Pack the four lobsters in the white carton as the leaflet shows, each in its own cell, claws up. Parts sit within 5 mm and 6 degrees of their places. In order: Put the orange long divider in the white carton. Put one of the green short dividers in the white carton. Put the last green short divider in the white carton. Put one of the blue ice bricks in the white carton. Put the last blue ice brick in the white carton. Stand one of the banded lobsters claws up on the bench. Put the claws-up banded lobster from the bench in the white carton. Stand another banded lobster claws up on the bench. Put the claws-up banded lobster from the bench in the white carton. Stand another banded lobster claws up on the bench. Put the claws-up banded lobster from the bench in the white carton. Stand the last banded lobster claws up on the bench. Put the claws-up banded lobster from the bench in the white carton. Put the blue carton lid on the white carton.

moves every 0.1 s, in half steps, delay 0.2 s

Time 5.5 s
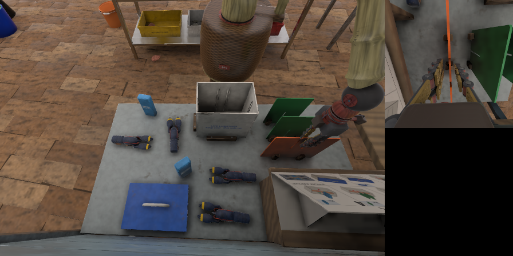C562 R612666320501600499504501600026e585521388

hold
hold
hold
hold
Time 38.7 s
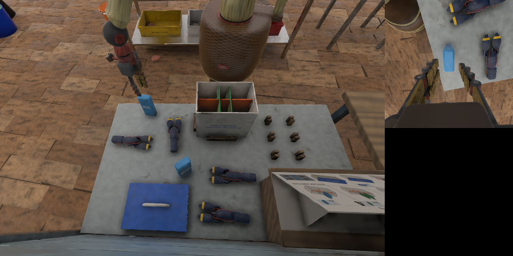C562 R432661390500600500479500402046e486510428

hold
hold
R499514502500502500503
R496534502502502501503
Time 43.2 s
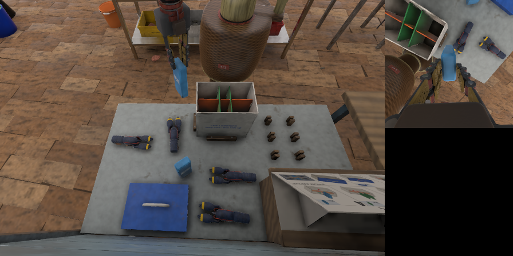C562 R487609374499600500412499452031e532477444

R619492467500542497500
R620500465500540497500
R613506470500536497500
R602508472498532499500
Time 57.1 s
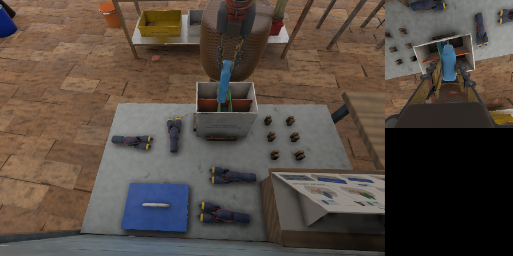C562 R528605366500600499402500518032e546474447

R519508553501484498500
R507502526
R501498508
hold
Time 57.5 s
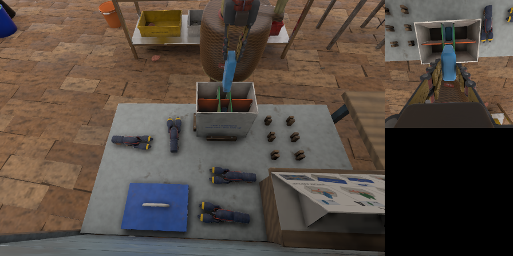C562 R534609381500600500400500503032e549473460

hold
hold
hold
hold
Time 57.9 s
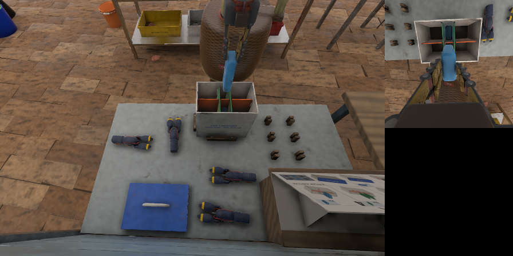C562 R533609381500600500400500503032e549473460

R499494504
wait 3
R498508506
R498522509499500502500
R498536509
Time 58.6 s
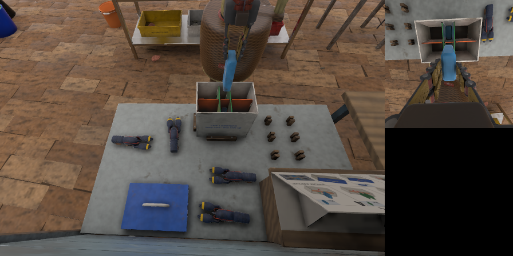C562 R534608381500600500400500503032e549472460

R499542507
R499558504
R497572503
R499590504
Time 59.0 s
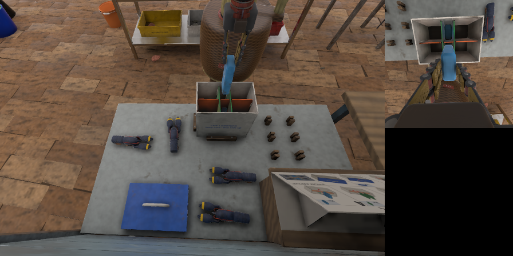C562 R533617382499600499400499503032e548475454

R499600504
R499606504e482546404
R499602504e482552404
R499586504
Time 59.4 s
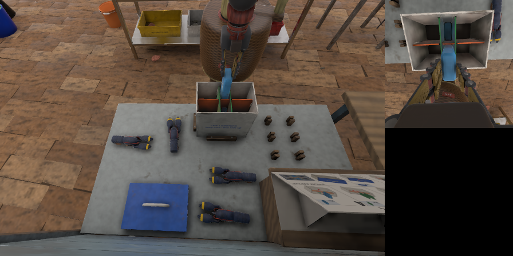C562 R533637382500600500400500503032e544482437

R499568504
R499542504
R499526504
R499510504
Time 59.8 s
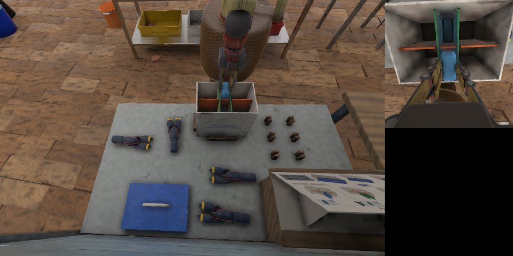C562 R533654382500600500400500503032e542491425

hold
R499496502
hold
hold
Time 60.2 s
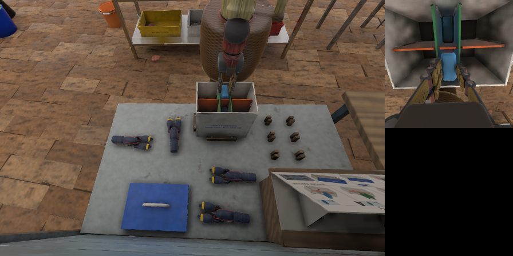C562 R533657382500600500400500503032e542492423

hold
hold
R499496502
hold
hold
R499494502
hold
hold
R499498502500500500512
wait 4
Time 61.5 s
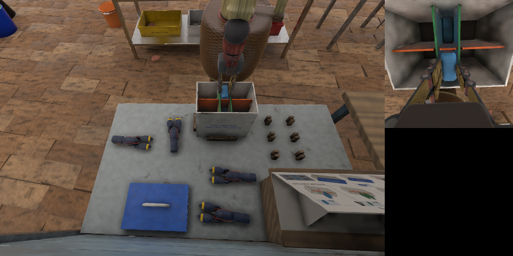C562 R533657382500600500400500503032e542492423

hold
hold
hold
hold
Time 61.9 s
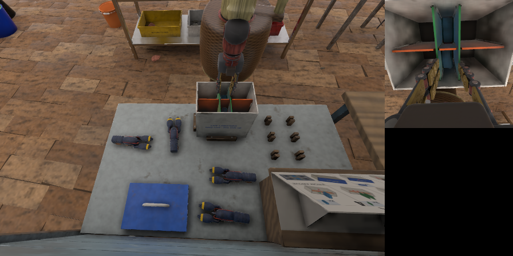C562 R533657381500600500400500503044e542492423

hold
R499496504500500500460
R499496504500500500460
R499496502499500502460
R499498502
R499498502500500500500
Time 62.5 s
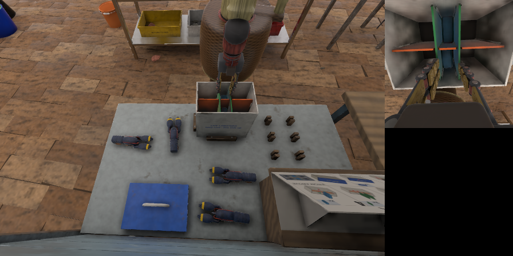C562 R533657382500600500400500503044e542492423

R499498504500500500460
R497496503500500500465
hold
R499496502
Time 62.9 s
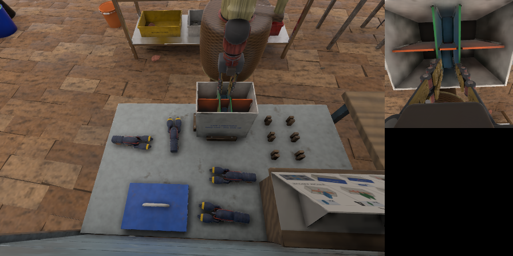C562 R533657382499600500400499503023e542492423

hold
hold
hold
R498498499
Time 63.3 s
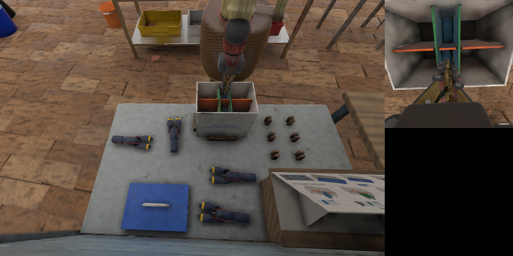C562 R533657382499600500400499503000e542492423

R502498491500502500500
R503498484
R503496484501502498500
R500504490
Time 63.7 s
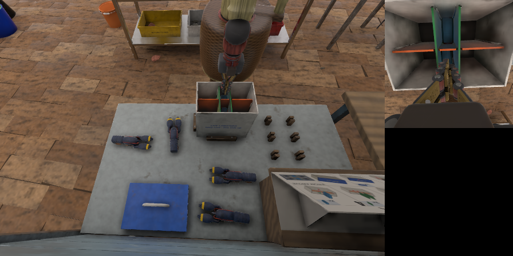C562 R534657381499600500400499504000e542492422

R500516497
R499532502
R500546503
R499548504
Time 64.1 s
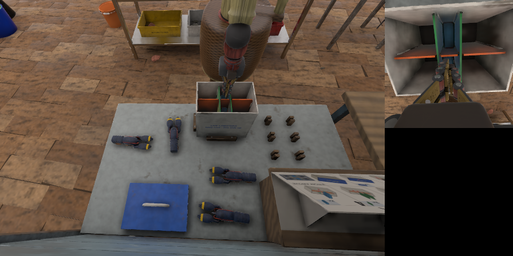C562 R534659378500600501400500504000e542494419

R499538502
R499524502
R499516504
R497512503
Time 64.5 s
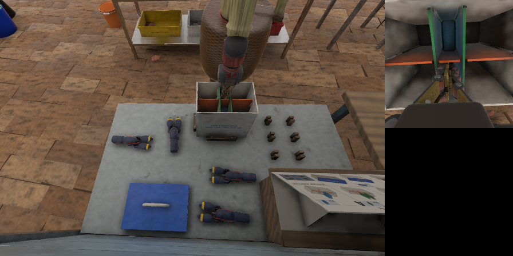C562 R534669378500600501400500504000e540501412

R499512502
R497510503
R497510507
R494510511500500500500
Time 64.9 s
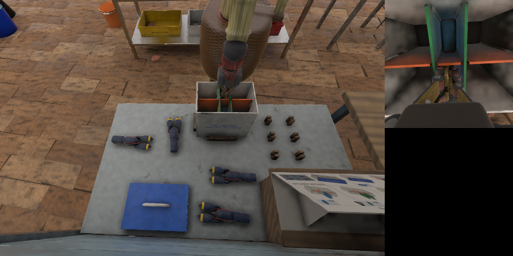C562 R534671378500600500400500504000e540503410

R493510512500498500500
R493510515
R493510518
R495510519502498501500
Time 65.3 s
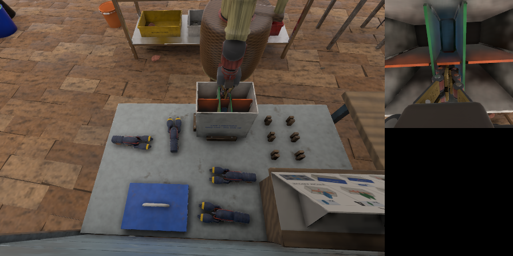C562 R533671378500600499400500504000e539503411

hold
R499508514
R500502510
R499496507
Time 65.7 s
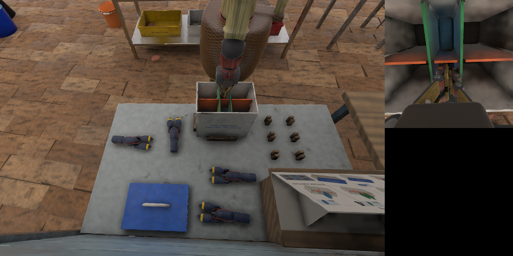C562 R532671379500600499400500503000e539502411

R501490506
R502478504
R503462503
R500444503
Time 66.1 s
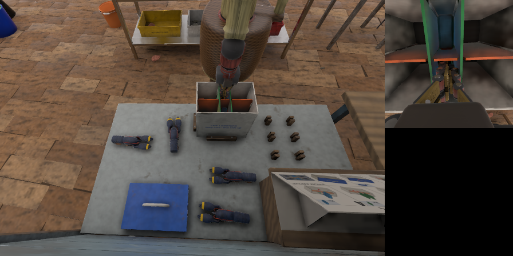C562 R533670380500600500400500503000e539501413

R502424501500502500500
R500416490
R501426467
R496450453
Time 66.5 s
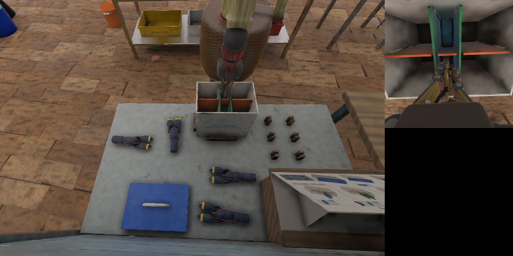C562 R533658380499600500400499503000e542492422

R496474451
R496492466
R498498486
R500496500
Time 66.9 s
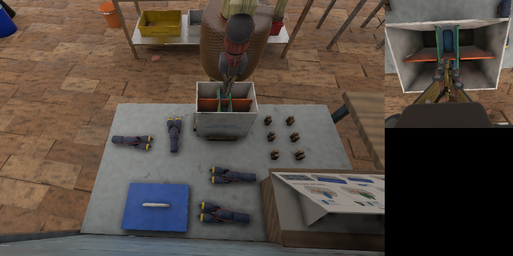C562 R533649372499600500400499504000e543490423

hold
hold
hold
hold
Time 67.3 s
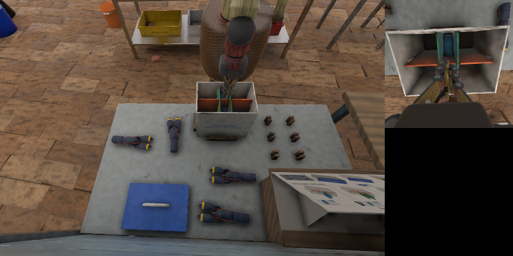C562 R533649370499600500400499504000e543490422

hold
hold
hold
R498478499498498499540
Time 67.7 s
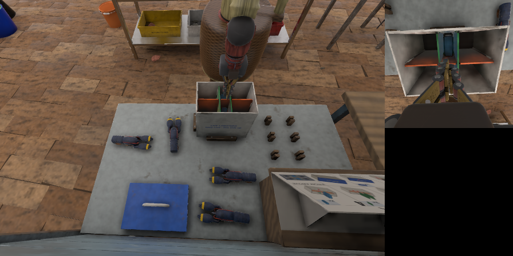C562 R533649370499600500400499504000e543490422

R497462485496494499540
R496456451488480498540
R497468418483466499540
R495484388477454497540
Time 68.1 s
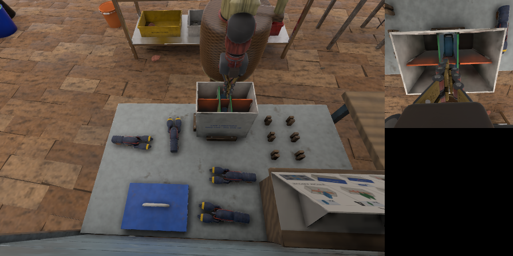C562 R533645368500600498400500501000e543488425

R494498377474448494540
R492512378472446490540
R493520387470446489532
R494534398471446485500
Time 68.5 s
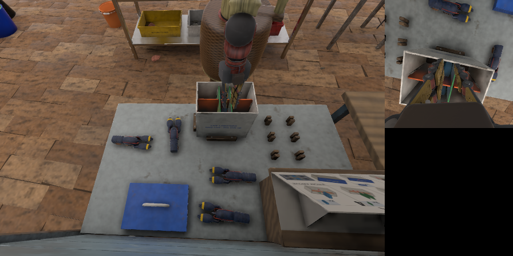C562 R533642348504599486404500473028e541491420

R495544404473444483500
R497562411474444482500
R498574416476446478500
R498582432479450478500
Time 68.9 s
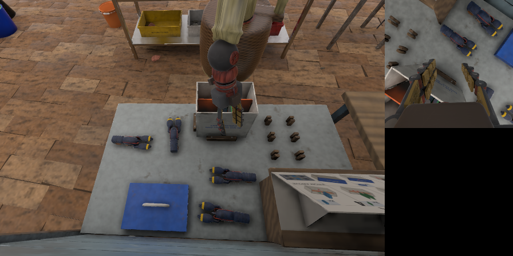C562 R532651324524593473424501435060e532510407

R498582442482452478500
R499582456483456479500
R499578463488462480500
R499574469489466481500
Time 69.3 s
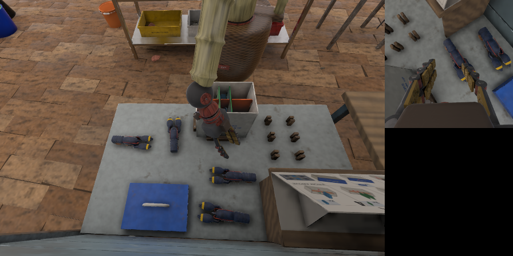C562 R532667309547585476452502412060e522535392

R501570470491468483500
R501568473493470484500
R500564474494472485500
R498556478496474486500
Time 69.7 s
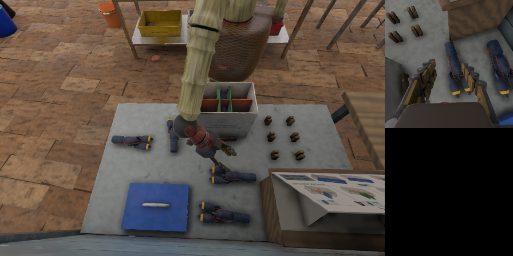C562 R532680303561577483472501404060e517553385

R498544483497480488500
R500530490496486492500
Re502568501
Re502542507
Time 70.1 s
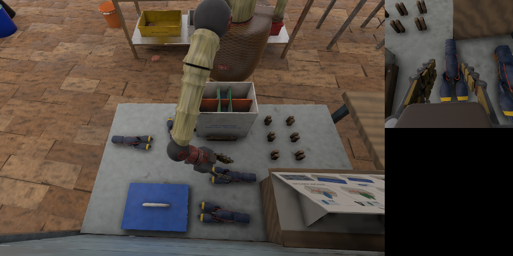C562 R532694297571570496492501400060e513580377

R499494504e502530504
R499496502500500500500
R499498502
hold
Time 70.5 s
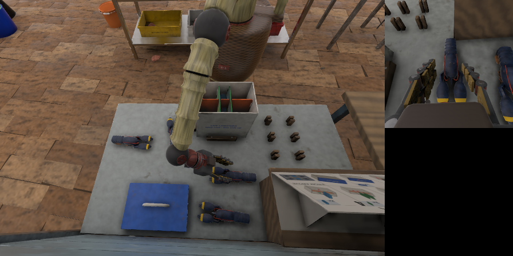C562 R532694297572570496494500400060e514583378

hold
R509504502500502500500
R520516498499504502500
R535532495499504502500
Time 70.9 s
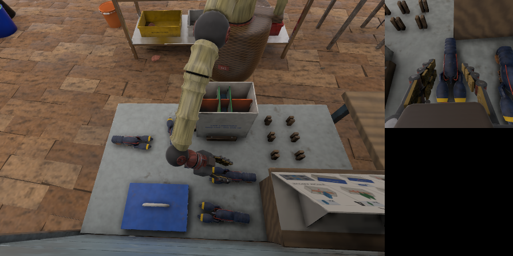C562 R532695297572570496494501400060e514584378

R543540494499504502500
R547542496499502502500
R540538498
R531528499
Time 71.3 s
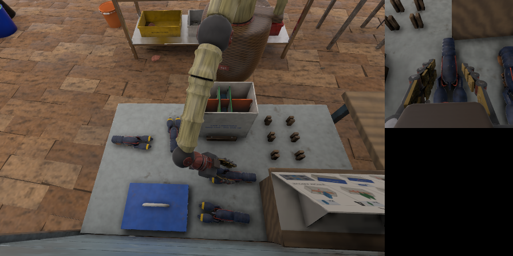C562 R540702295571570494492500400060e518589377

R522518502
R510506500
hold
hold
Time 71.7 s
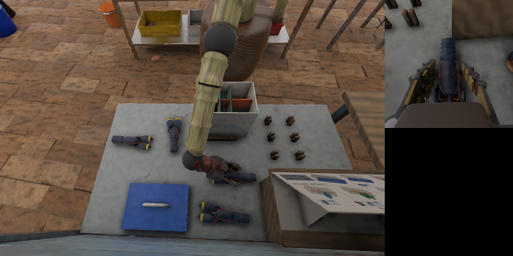C562 R546708294571570494492500400060e521592377

R500494503
hold
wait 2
R499494504
hold
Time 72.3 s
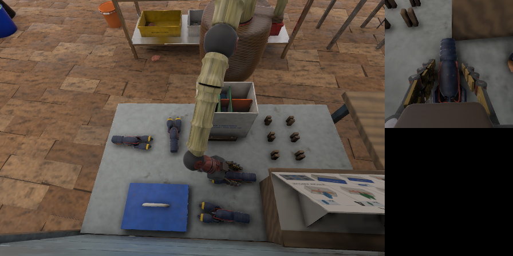C562 R546708294571570494492500400060e521592377

hold
hold
R500496503500500500476
hold
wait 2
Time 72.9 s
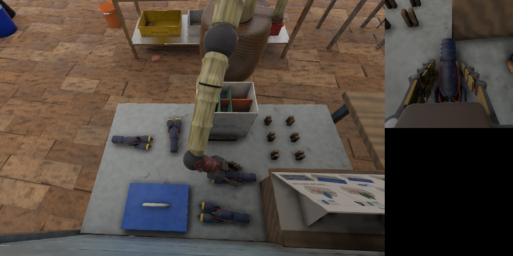C562 R546708294571571494492500400060e521592377

hold
hold
hold
hold
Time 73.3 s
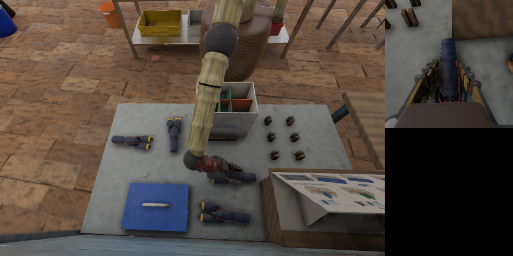C562 R546708295571571494492500400044e521592377

hold
R499480504499500502500
R496460505499500504490
R489436504501500518500
R481422508504498534500
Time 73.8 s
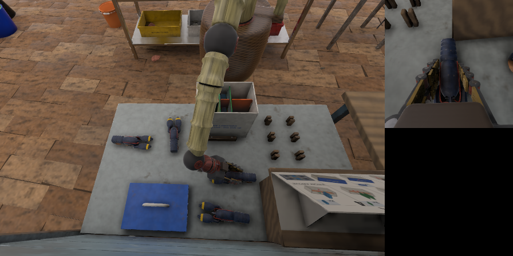C562 R546707295570571493491499400043e521588377

R474422510505496548500
R468436515506496556500
R462456516508496560500
R456468516507498562500
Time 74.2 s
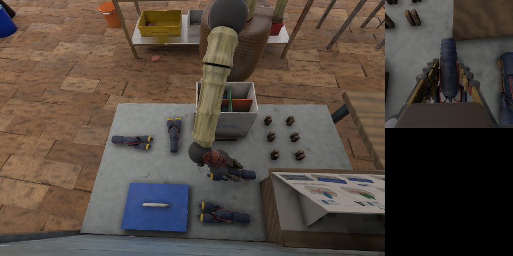C562 R542694296551586495492499400043e528564379

R453480517507498562500
R452486518504498562500
R452490518504498562500
R451492520504496562500
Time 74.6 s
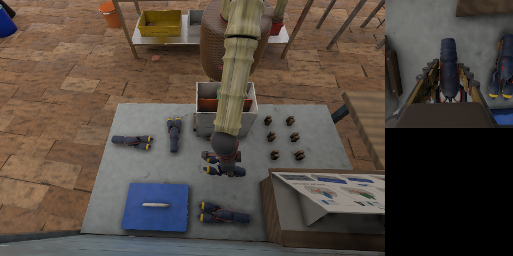C562 R534689299516599499494500400043e536553380

R449496518506498563500
R448500520504498562500
R449502518502498561500e546550481
R451504520504498559500
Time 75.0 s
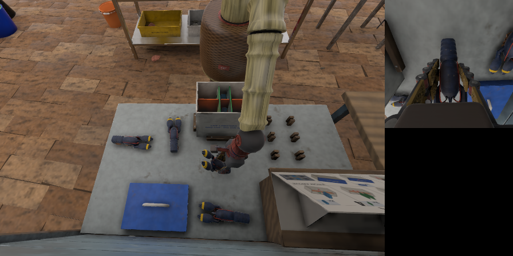C562 R523689302469595502495500400043e549553380

R459506513502498552500
R467512512500498541500
R477516510499498527500
R487518507499498514500
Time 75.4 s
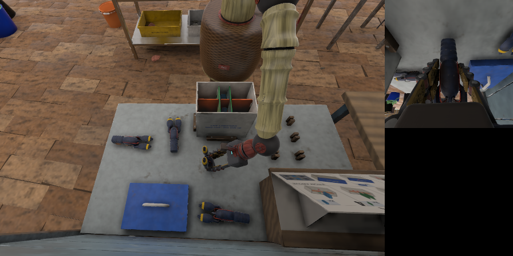C562 R515691305437577502497500400043e556563378

R495514503501500506500
R497504503
R500500503500500500500
hold
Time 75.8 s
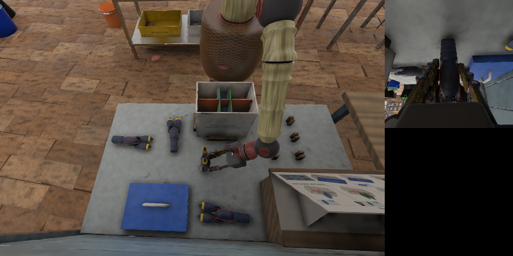C562 R513694306429571502497500400043e557569377

hold
R497500503501500498517
hold
hold
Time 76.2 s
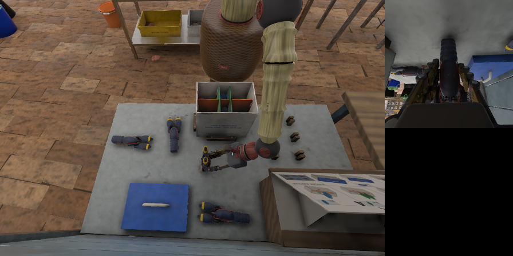C562 R513694306429571502497500400043e557569377

hold
hold
hold
hold
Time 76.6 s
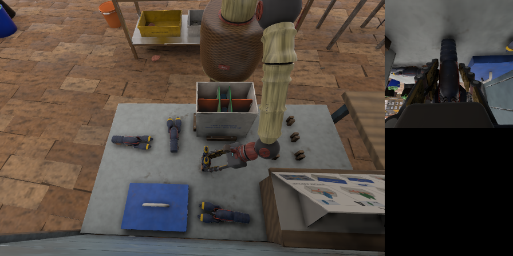C562 R513695306429571502497500400049e557569377

hold
R503492503
R514480501
R533460501
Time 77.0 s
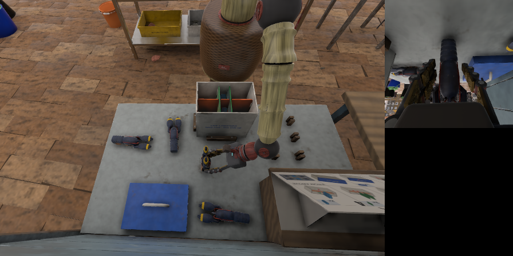C562 R513695306430571502497500400060e557569377

R554434500498504499500
R564414500499512494500
R551398500498528486500
R530398501496544479500
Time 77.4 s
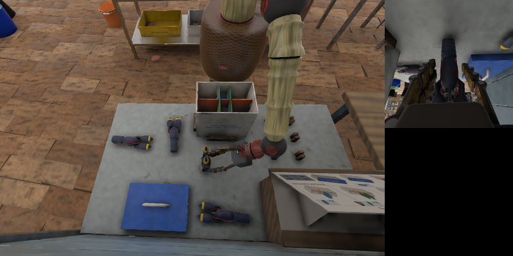C562 R521686306430571502496499400060e562560378

R509408502494552475500
R497424503493554474500
R489440504490556474500
R485450503489556476500
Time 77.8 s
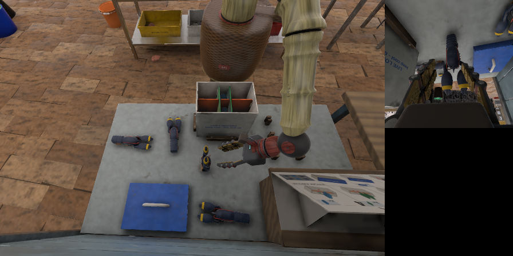C562 R527669306441579516472499404060e560550378

R481458505486556476500
R476464504483556479500
R475470503482554481500
R473474502480554484500
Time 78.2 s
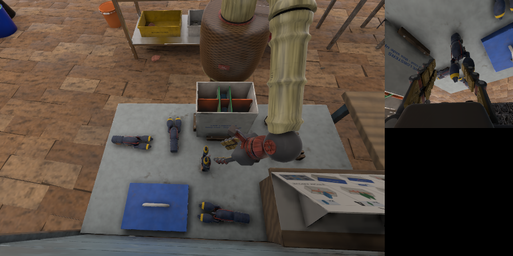C562 R524659306464589527439499421060e550543378

R470478502477554484500
R469480503476554486500
R468482505476554488500
R468486502475554493500
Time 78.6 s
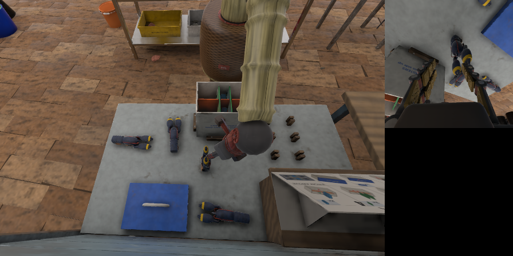C562 R518654306488597522411499454060e538535383

R466488501475552496500
R469490503477548497500
R475490503481536498500
R483492502487524500500
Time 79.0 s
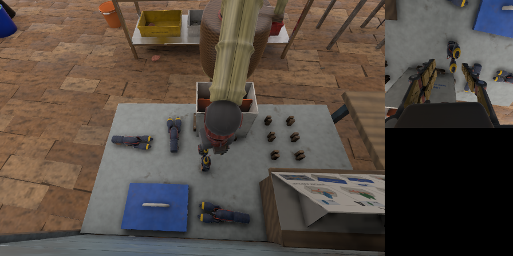C562 R513653306498600509401499485060e533530388

hold
hold
R499498502500500500500
hold
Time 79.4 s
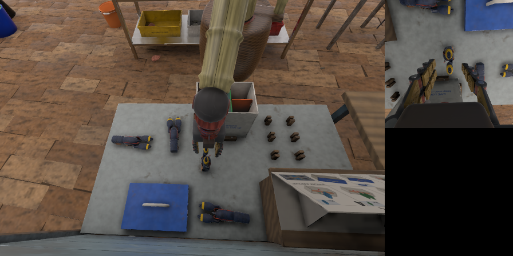C562 R509652306500600500400500504060e531526392

hold
hold
R499512507500500500482
R501530508
